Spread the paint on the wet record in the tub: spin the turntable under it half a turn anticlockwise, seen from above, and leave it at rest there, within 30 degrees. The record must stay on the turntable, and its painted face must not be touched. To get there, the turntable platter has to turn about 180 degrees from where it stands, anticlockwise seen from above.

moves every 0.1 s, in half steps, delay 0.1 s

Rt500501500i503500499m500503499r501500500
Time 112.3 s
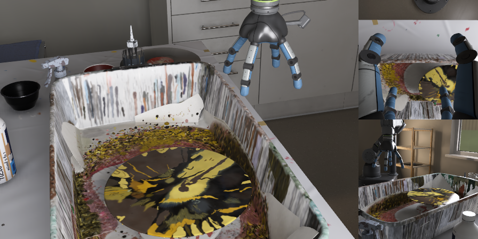C529 R541615506500600500447500415150t500414647i586500647m500586647r414500647e617554456

Ri513500494m500513494r504500501
Rt500507502i513500493m500513493r514500504
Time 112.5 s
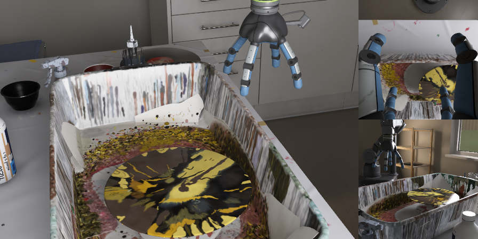C529 R541615506500600500447500415150t500415647i587500646m500587646r415500647e617554456

Rt500507502i513500493m500513493r514500504
Rt500507502i512500493m500512493r514500504
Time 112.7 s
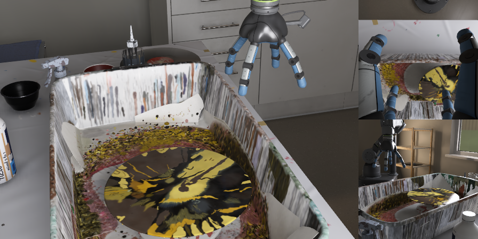C529 R541615506500600500447500415150t500418648i597500641m500597641r422500649e617554456

Rt500505501i512500492m500512492r515500503
Rt500504500r515500502
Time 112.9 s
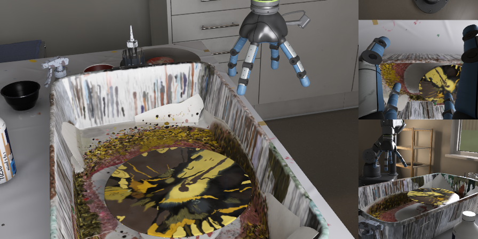C529 R541615506500600500447500415150t500422649i605500637m500605637r430500651e617554456

Rt500503500i505500495m500505495r515500501
Rt500503500i505500495m500505495r515500501
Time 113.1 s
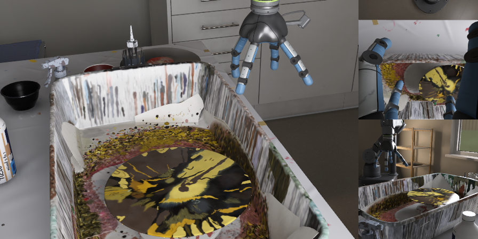C529 R541615506500600500447500415150t500426649i610500633m500610633r442500653e617554456

Rt500503500i506500495m500506495r515500500
Rt500503500r514500499
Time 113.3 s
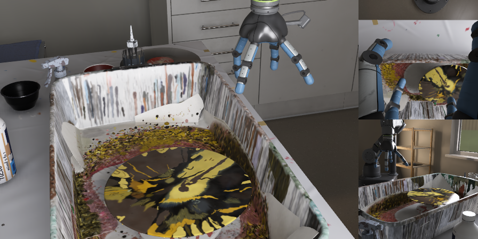C529 R541615506500600500447500415150t500427649i613500630m500613630r451500653e617554456

Rt500503500r514500499
Rt500503500r514500498
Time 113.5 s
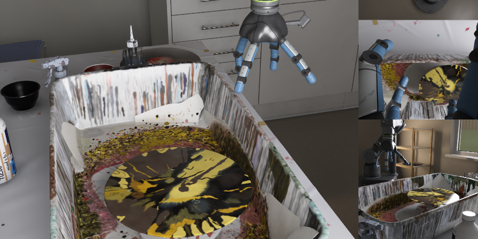C529 R541615506500600500447500415150t500429649i615500628m500615628r457500652e617554456

Rt500503500r514500497
Rt500504500r514500497
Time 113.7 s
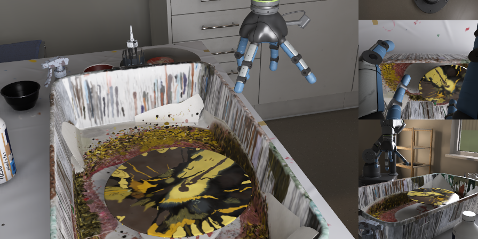C529 R541615506500600500447500415150t500432649i616500628m500616628r468500651e617554456

R494500500498500501500t500504500r514500496
R472502496491502498500t500504499i500500499m500500499r513500495
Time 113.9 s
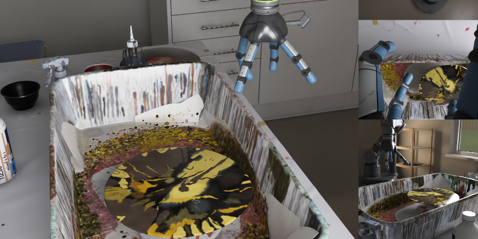C529 R541615506500600500447500415150t500434649i616500628m500616628r476500649e617554456

R444504493480506497500t500504499r513500494
R413506488470510496500t500504499i500500499m500500499r513500494
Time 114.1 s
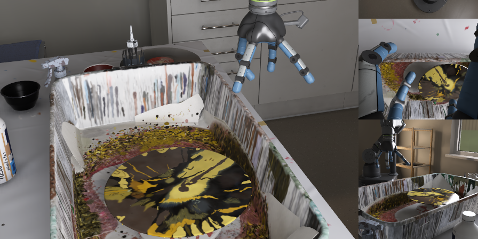C529 R537615505501600496446497416150t500437648i615500628m500615628r484500645e613555458

R394510487463512496500t500506500r512500494
R383518484460512497500t500506499i502500499m500502499r512500493
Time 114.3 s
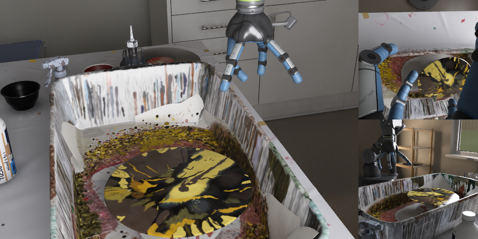C529 R531616505501599489444492418150t500439648i613500629m500613629r490500643e610556460

R381524485458514498500t500506499r511500492
R381534485458514498500t500505499i501500499m500501499r511500492
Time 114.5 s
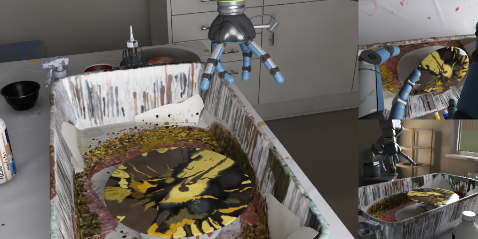C529 R522617503502598478441484421150t500444648i615500628m500615628r497500639e601560467

R385542485458514498500t500505498r510500491
R390558486458514498500t500505498r510500491
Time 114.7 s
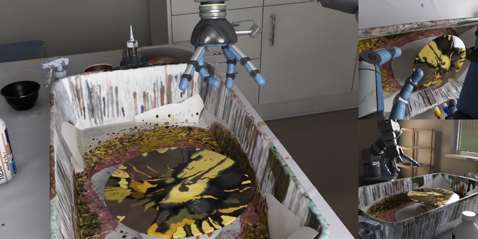C529 R510620501502594465437474427150t500448647i615500628m500615628r505500632e589570480

R400570487456514498500t500503499r508500492
R416588489455514496500
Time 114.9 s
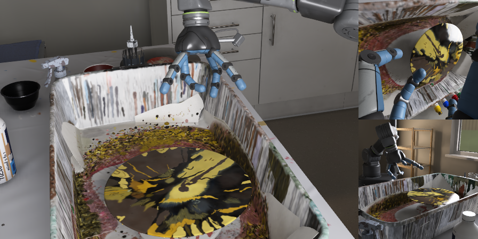C529 R503624500502590457435468431148t500450645i614500628m500614628r509500628e586574485

R435598492458514498500t500499500
R457594496464512498500
